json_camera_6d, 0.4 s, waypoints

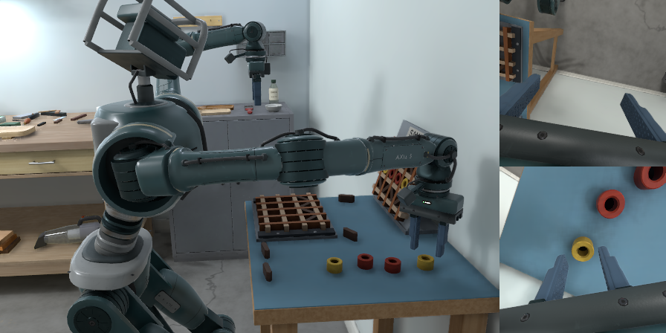R 371 168 923, 3 96 29, -74 -17 65, 42. L 23 -219 1429, 3 96 29, -4 -29 96, 110. Base. Camera 491, -3 -96 -29
{"right": {"position": [0.371, 0.168, 0.923], "rotation": [-0.675, 0.235, -0.699, -0.737, -0.173, 0.654], "gripper": 0.042}, "left": {"position": [0.023, -0.219, 1.429], "rotation": [-0.999, 0.044, -0.029, -0.041, -0.291, 0.956], "gripper": 0.110}, "base": [0.000, 0.000, 0.000]}

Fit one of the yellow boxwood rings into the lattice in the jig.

{"right": {"position": [0.372, 0.187, 0.929], "rotation": [-0.676, 0.235, -0.699, -0.737, -0.173, 0.654], "gripper": 0.042}, "left": {"position": [0.023, -0.219, 1.429], "rotation": [-0.999, 0.043, -0.029, -0.040, -0.291, 0.956], "gripper": 0.110}, "base": [0.000, 0.000, 0.000]}
